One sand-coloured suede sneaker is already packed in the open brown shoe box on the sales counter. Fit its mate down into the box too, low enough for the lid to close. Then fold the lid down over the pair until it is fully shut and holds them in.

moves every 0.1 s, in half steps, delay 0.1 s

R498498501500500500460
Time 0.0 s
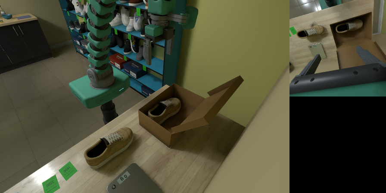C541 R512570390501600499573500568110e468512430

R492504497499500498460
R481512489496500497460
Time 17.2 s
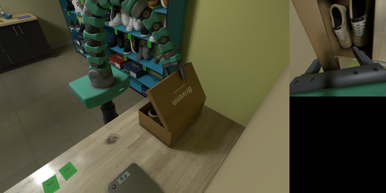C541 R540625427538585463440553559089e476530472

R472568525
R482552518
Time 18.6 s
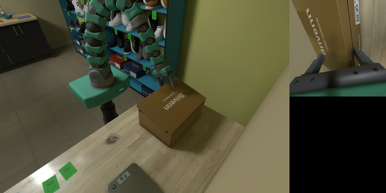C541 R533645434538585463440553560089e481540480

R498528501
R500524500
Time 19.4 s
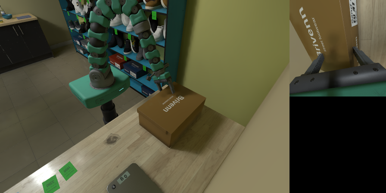C541 R533653434538585463440553560089e486546481

R500506500
R500506500
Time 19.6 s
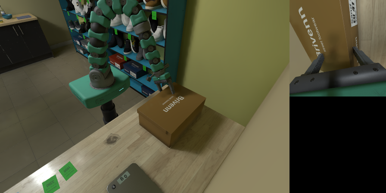C541 R533654434538585463440553560089e487547481

R500506500
R500504500
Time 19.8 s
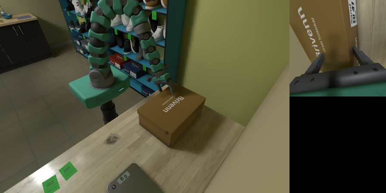C541 R533655434538585463440553560089e488548481

R498504501500500500521
R493498508
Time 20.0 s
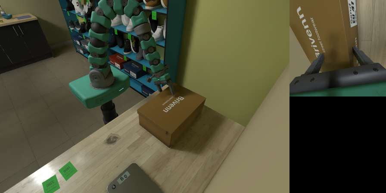C541 R533656434538585463440553560089e488548481

R485488514
R482466518502500504500
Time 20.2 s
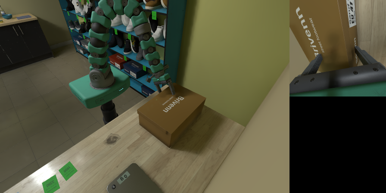C541 R532655435538585463440553560110e487548483

R485444514504500504500
R486424512505500506500
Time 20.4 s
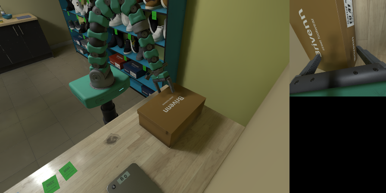C541 R530650437536586464439551560110e482542482

R488408511
R488402513502502504500
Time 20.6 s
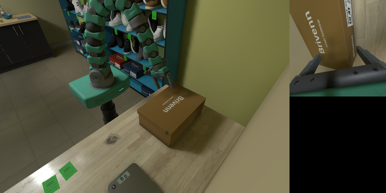C541 R528640438536587466438549561110e475535479

R488406513
R488418508
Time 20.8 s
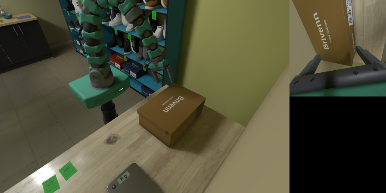C541 R527631440535587466438549562110e468529479

R490430507
R496448504
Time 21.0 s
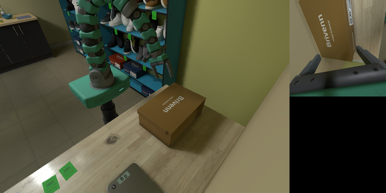C541 R526623441535587466438549562110e462525478

R495464503
hold
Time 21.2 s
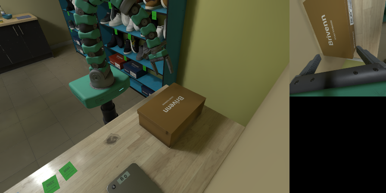C541 R526619441535587466438549562110e460523478

R498494501
hold
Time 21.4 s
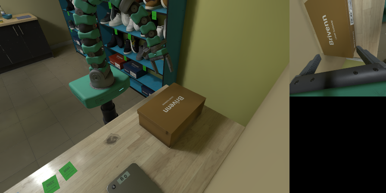C541 R526619441534587466438548562110e460523478

hold
hold
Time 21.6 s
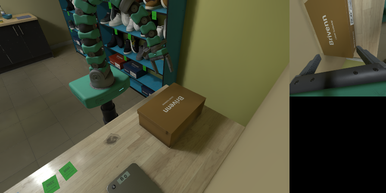C541 R526619441534587466438548562110e460523478

hold
hold
